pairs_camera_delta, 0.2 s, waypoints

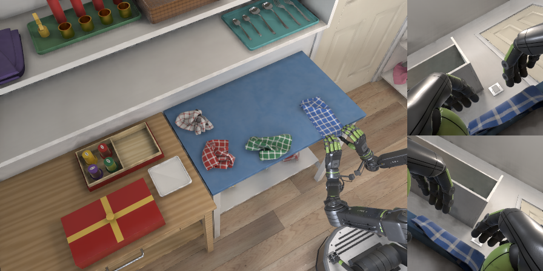R 692 -10 1672, -70 -59 40, -13 -45 -88, 60, tips 15 9 124, 21 84 125, 4 84 126, -12 85 121, -28 87 109. L 615 27 1642, -20 -82 54, -9 56 82, 60, tips 15 -10 124, 21 -84 126, 4 -84 125, -13 -85 122, -27 -87 109. Base. Camera 2206, -4 -54 -84

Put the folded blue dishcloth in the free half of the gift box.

R: position x=-4 y=-4 z=+3 grip=-1 thumb thumb_x=+0 thumb_y=+0 thumb_z=+0 index index_x=+0 index_y=+0 index_z=+0 middle middle_x=+0 middle_y=+0 middle_z=+0 ring ring_x=+0 ring_y=+0 ring_z=+0 little little_x=+0 little_y=+0 little_z=+0 | L: position x=-1 y=-4 z=+2 rotation rx=-0.1 ry=+0.0 rz=+0.0 thumb thumb_x=+0 thumb_y=+0 thumb_z=+0 index index_x=+0 index_y=+0 index_z=+0 middle middle_x=+0 middle_y=+0 middle_z=+0 ring ring_x=+0 ring_y=+0 ring_z=+0 little little_x=+0 little_y=+0 little_z=+0 | base forward=+0 left=+0 turn_left=+0.0
